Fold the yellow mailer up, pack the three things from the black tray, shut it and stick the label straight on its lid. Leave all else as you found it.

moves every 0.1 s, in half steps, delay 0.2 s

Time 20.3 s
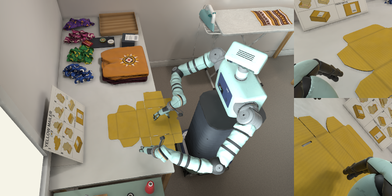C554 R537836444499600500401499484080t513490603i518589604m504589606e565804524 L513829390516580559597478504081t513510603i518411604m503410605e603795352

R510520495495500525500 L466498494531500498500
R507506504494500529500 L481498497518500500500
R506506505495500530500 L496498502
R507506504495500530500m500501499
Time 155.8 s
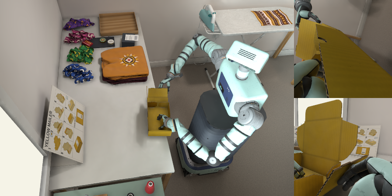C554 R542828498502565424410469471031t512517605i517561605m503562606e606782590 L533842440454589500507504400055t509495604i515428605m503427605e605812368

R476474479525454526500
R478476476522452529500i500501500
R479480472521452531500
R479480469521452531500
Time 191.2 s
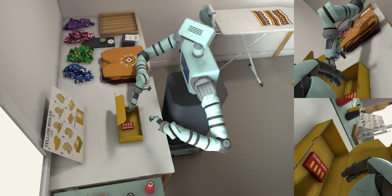C554 R482814460459591504481496402073t513496605i518582606m503582605e503792550 L523802416483597520561526425060t513497604i518425606m503424605e612785378

R468492615494544479500
R458496614492542482500
R453498613492538482500
R449498609492536485500
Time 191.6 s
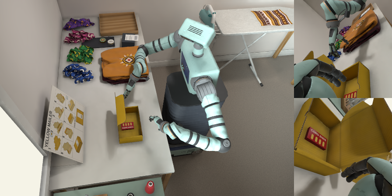C554 R476812484477597511450498413073t513496605i518582606m503582605e502794567 L523803415483597520561526425060t513497604i518425606m503424605e612785378

R441498605492532488500
R433498600493526489500
R428498594495522493500
R425498591495518496500
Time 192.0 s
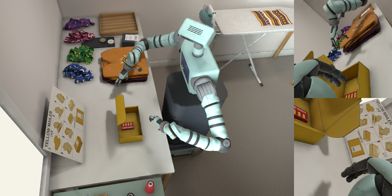C554 R462812510492599508429500430073t513496605i518582606m503582605e506792589 L523802416483597520561526425060t513497604i518425606m503424605e612785378

R422498591495518496500
R423498590494518495500
R423498590494516498500
R422498588494516498500
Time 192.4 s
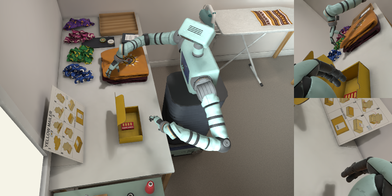C554 R447812527497600505421500439073t513496605i518582606m503582605e508790595 L523802415483597520561526425060t513497604i518425606m503424605e612785378

R422498588494518498500
R441498568496514499500
R475496532
R496496507
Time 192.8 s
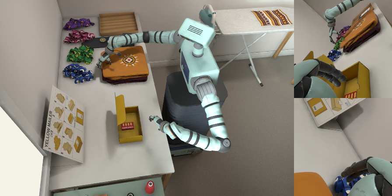C554 R429812546501600500413500450073t513496605i518582606m503582605e508786598 L523802416483597520561526425060t513497604i518425606m503424605e612785378

hold
hold
R503498500
hold
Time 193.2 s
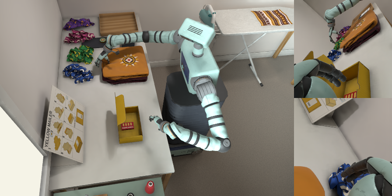C554 R428812547500600500413500450073t513496605i518582606m503582605e508785598 L523802416483597520561526425060t513497604i518425606m503424605e612785378

R501498498
R503498497
R503498500
hold
hold
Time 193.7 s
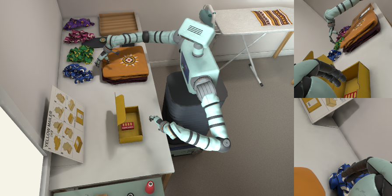C554 R428813547500600500413500450073t513496605i518582606m503582605e507786598 L523802416483597520561526425060t513497604i518425606m503424605e612785378

hold
B500495500
B500487500
B500477500
B500467500
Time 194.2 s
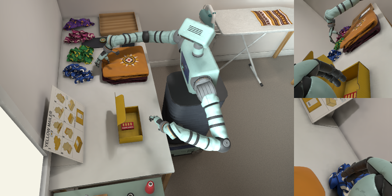C554 R428812548500600501413500450073t513496605i518582606m503582605e507786599 L523803416483596520561526425060t513497604i518425606m503424605e612785379

B500459499
B499451499
B499445499
B500440500
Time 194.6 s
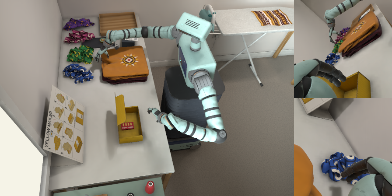C554 R425813564500600500413500451073t513496605i518582606m503582605e505786613 L520802432483597520561526425060t513497604i518425606m503424605e609785392

B500436500
B499433499
B499432499
B500432499
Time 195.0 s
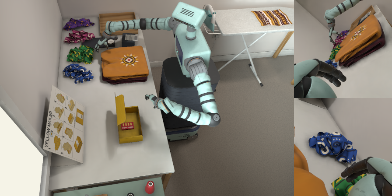C554 R420813594500600500413500451073t513496605i518582606m503582605e500786646 L515803463483597520561526425060t513497604i518425606m503424605e604785425

B500433499
B499437499
B499442500
B500447500
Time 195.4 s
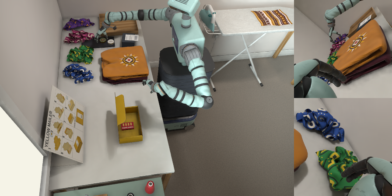C554 R417813621500600500413500451073t513496605i518582606m503582605e497786668 L511802489483597520561526425060t513497604i518425606m503424605e600785447

B500454499
B500462499
B500471500
B500480500
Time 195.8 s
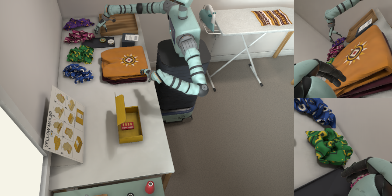C554 R413813643500600500413500451073t513496605i518582606m503582605e494786691 L507802511484597520561526425060t513497604i518425606m503424605e596785470

B500490500
hold
hold
hold
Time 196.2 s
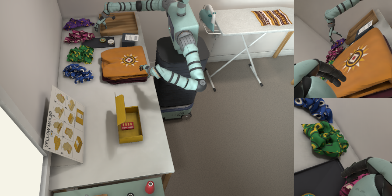C554 R412813650500600500413500451073t513496605i518582606m503582605e492786700 L506802518484597520561526425060t513497604i518425606m503424605e595785479

hold
hold
R500534506
R500570503
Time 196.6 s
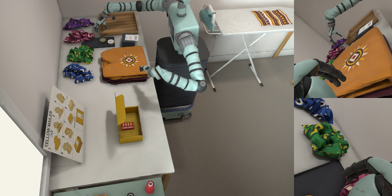C554 R412812649500600500413500451073t513496605i518582606m503582605e492786700 L506803517483597520561526425060t513497604i518425606m503424605e595785479

R500582503
R500578503
R502548504
hold
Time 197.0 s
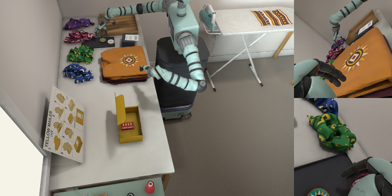C554 R412827650500600500413500451073t513496605i518582606m503582605e494791699 L506802517483597520561526425060t513497604i518425606m503424605e595785479

hold
hold
hold
hold
R500496503
